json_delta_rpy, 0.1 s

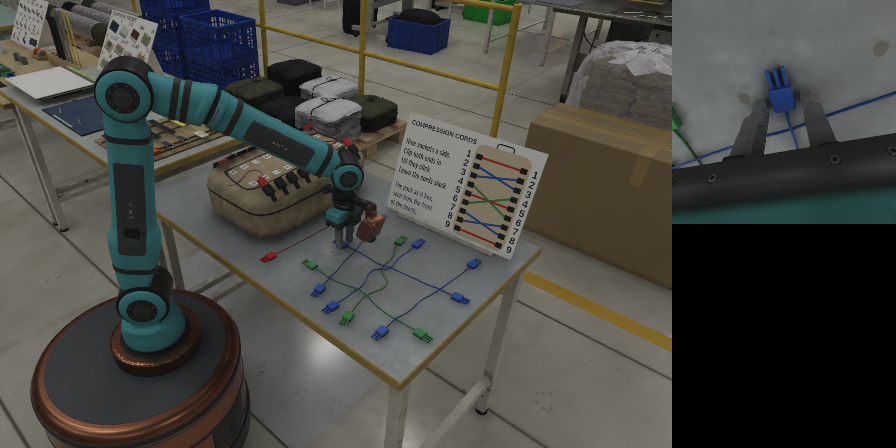R 611 -144 19, 0 0 -100, 89 46 0, 34. Camera 107 -1217 884, 34 76 -56, 91 -41 0

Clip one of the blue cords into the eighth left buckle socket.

{"arm": {"position": {"x": -0.2, "y": 0.3, "z": -0.5}}}
